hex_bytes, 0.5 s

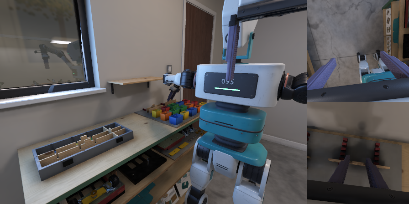R 172 372 1479, -34 88 33, 70 0 71, 46. L 235 30 299, 0 100 0, -73 0 69, 128. Base. Camera 443, 0 26 97, 100 2 0

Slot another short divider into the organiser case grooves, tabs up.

7F87F9800800800800D86800800800800800800000800800800
